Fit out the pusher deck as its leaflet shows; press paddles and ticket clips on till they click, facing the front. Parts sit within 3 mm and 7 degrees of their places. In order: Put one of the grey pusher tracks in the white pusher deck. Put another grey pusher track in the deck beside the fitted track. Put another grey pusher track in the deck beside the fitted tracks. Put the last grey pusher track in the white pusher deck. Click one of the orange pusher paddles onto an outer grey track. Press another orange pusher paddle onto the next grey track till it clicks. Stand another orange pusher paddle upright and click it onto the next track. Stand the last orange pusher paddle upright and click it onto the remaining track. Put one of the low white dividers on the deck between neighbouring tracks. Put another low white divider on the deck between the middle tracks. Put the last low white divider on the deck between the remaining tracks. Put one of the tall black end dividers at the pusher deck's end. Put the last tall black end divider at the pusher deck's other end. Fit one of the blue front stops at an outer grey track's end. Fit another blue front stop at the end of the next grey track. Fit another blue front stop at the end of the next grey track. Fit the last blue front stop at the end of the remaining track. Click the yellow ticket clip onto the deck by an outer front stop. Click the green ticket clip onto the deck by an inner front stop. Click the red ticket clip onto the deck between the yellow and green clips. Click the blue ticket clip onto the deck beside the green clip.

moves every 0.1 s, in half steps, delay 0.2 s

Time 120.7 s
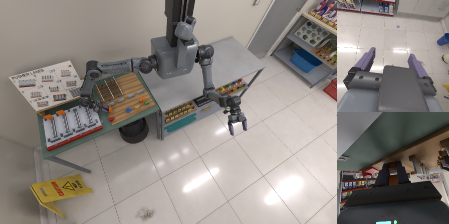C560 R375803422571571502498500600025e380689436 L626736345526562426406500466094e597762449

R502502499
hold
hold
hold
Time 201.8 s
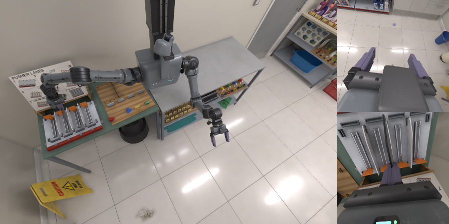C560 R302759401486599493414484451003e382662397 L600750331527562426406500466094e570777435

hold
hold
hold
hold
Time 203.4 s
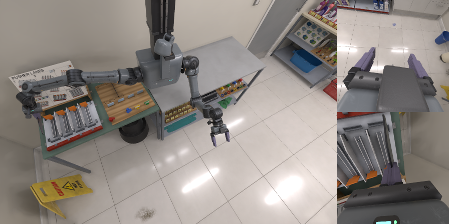C560 R263760378474596486415471456003e357693414 L599751330526562426406500466094e570778435

R492572500
R496554501
R498528501
hold
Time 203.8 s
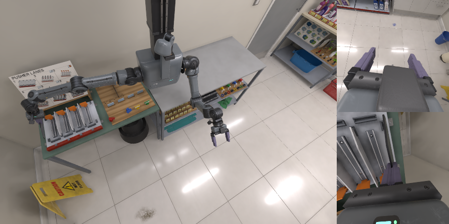C560 R259777377473595486415470456003e354706415 L599750330526562426406500466094e570777435

hold
R500508500
R500520500
R501524502
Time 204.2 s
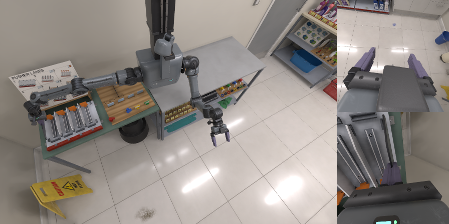C560 R259779377473595486415469456003e354707415 L599750330526562426406500466094e570777435

R500520500
R499516498
R500514500
R501510502
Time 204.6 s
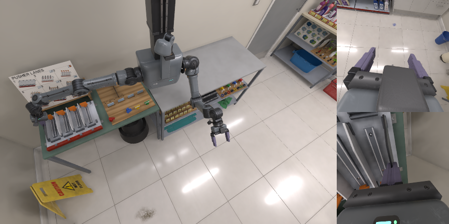C560 R259784377473595486415470456003e354711415 L599751330526562426406500466094e570777435

R500506500
hold
hold
R498504501503500501510
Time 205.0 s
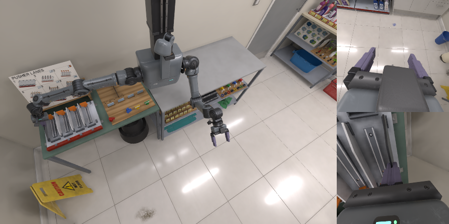C560 R259785377473595485416470456003e354711415 L599751330526562426406500466094e570778435

hold
hold
hold
hold
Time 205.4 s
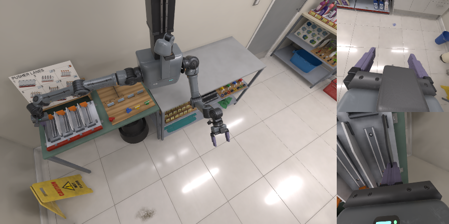C560 R259786377473595486416470456003e354711415 L599751330526562426406500466094e570778435

hold
R497500499498500501500
R495500497497500503500
R490498495495500506500
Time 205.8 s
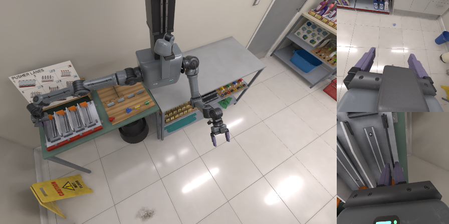C560 R259786377473595486416469456013e354712415 L599751330526562426406500466094e570777435

R487498493496500508500
R487498492496500508500
R486500494496500508500
R487500493496500508500
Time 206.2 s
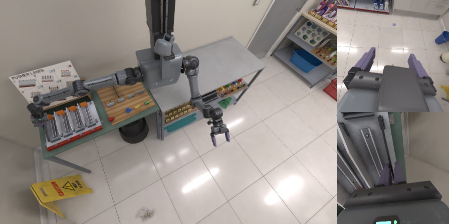C560 R257786376469593483417464457013e354712415 L599750330526562426406500466094e570777435

R492500496497500505500
R495500497499500503500
hold
hold
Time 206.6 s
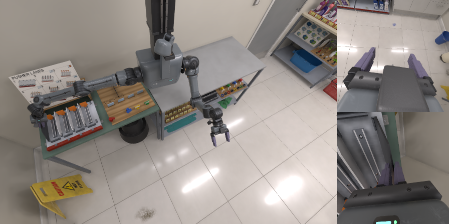C560 R255786374464592481419460458013e354714416 L599751330526562426406500466094e570777435

hold
hold
hold
R501500502
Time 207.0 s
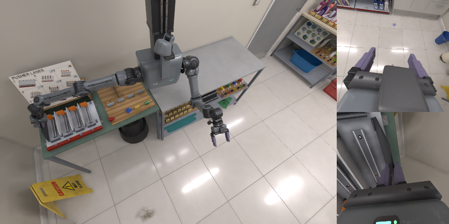C560 R254786374464591481419460458013e354714416 L599751330526562426406500466094e570777435

hold
hold
hold
R500500500498500501511
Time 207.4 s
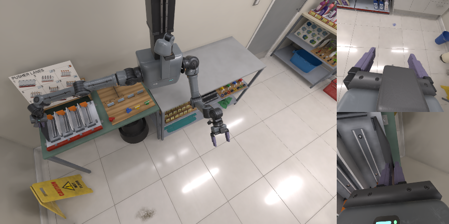C560 R255786374464591481419460458013e354714416 L599751330526562426406500466094e570777435

hold
hold
hold
hold
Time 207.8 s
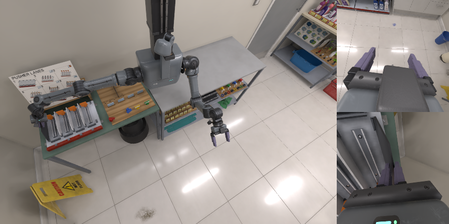C560 R254786374464591480419459458013e354713415 L599751330526562426406500466094e570777435

hold
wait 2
R500476500
R503456503
R515456521499500496500
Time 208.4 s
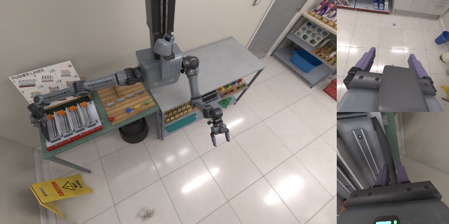C560 R255785375464591480419459458024e354712415 L599751330526562426406500466094e570778435

R534472542495498489500
R553484563490498482500
R564492577487498479500
R565496580489496478500
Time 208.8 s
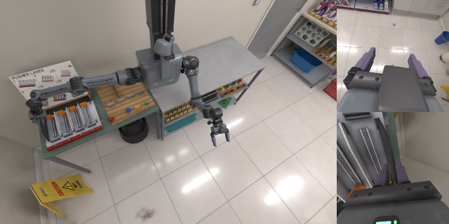C560 R260777381469592477417462458024e356695414 L599750330526562426406500466094e570778435

R565498580491496478500e501472523
R564498577494496481500e502474518
R558500572497496484500e503476516
R548500559500496487500
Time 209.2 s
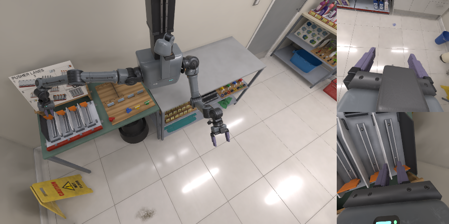C560 R274776399484594469413472459024e357686418 L599751330526562426406500466094e570777435

R537500545501496491500
R520500523
R506502506501498497500
R500502500
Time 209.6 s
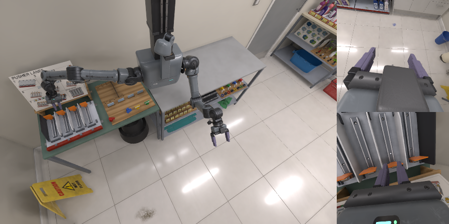C560 R283775411491594468412478457024e358683420 L599751330526562426406500466094e570778435

hold
R500500500 B500501500
B499507500
B497517500
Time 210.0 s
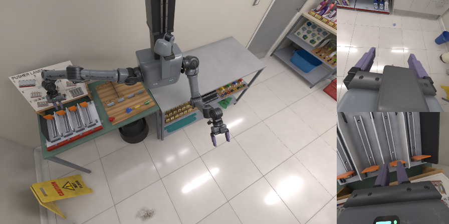C560 R283775411492595469412479457024e358683420 L599751330526562426406500466094e570777435

B495529500
B494541500
B493550499
B492556499
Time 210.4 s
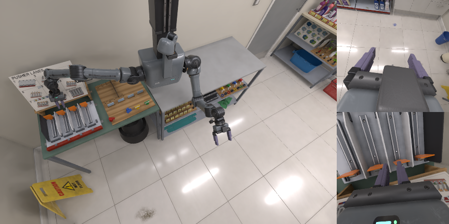C560 R291775415492595469412479457024e368683426 L607751335526562426406500466094e581777441

B491560500
B490561500
B491560499
B492557499
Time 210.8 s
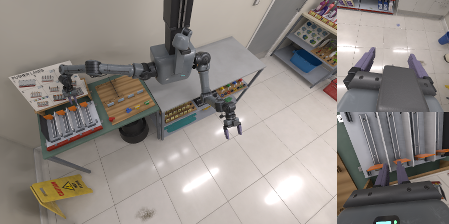C560 R314775428492595469412479457024e392683439 L630751347526562426406500466094e604777453

B493551500
B494543500
B495533499
B497521499
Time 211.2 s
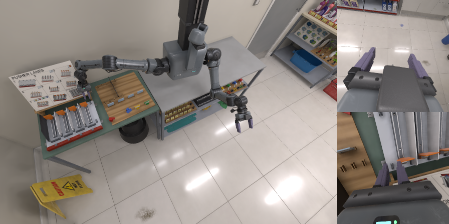C560 R337776440493595469412479457024e412683450 L652750358526562426406500467094e625777464

B499509500
hold
hold
hold
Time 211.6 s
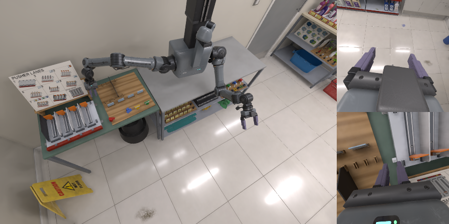C560 R344776444492595469412479457024e418683452 L659750362526562426406500467094e630778467

hold
hold
hold
hold
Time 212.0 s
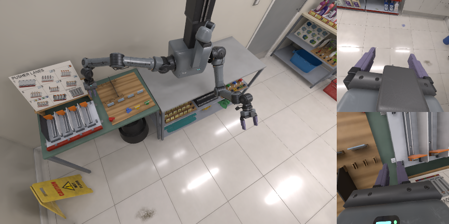C560 R343775444492595469412479457024e417683452 L658751362526562426406500467094e630777467

R515500521501498497500
R532498542505496494500
R546498561509496495500
R554498573515496493500
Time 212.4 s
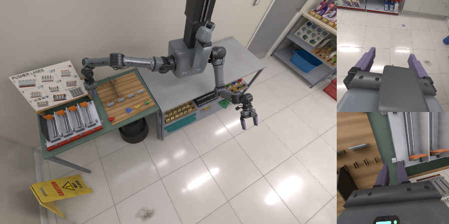C560 R346775447494595470412480456024e418682452 L658750362526562426406500467094e630777467

R558496580519496494500
R560498584522496495500
R560500586524496497500
R558500587527496498500
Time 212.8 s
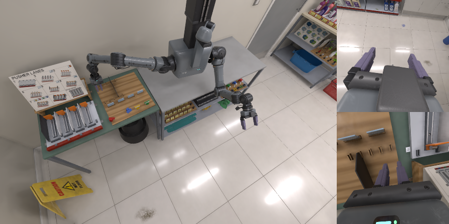C560 R358775464498598481413489452024e422678446 L658751362526562426406500467094e630777467

R555500581523498499500
R547504569516498499500
R531516547
R515526522
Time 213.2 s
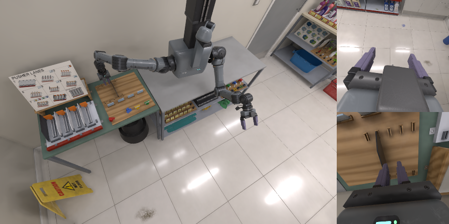C560 R370775482499600498414498449024e425677439 L658750362526562426406500467094e630777467

R507520508
hold
hold
hold
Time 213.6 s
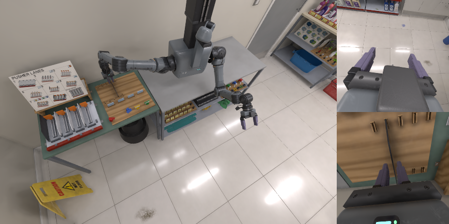C560 R374779487500600500414500448024e424679440 L658751362526562426406500467094e630777467

hold
R498500501
R497500499
hold
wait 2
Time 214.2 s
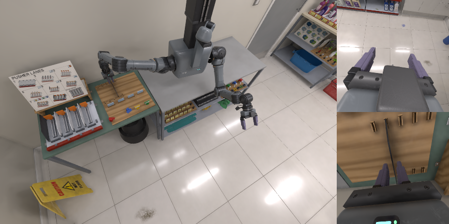C560 R373779486500600500414500448024e424679440 L658751362526562426406500467094e630777467

R500516500
R501534502500502500500
R503542501
R502540499
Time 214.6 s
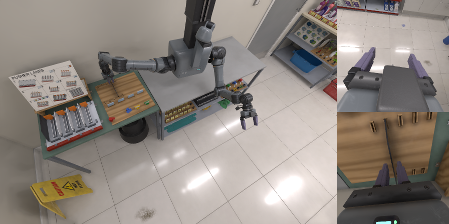C560 R373783486500600500414500449024e423681440 L658751362526562426406500467094e630777467

R500530500
R500520500
R500512500
hold
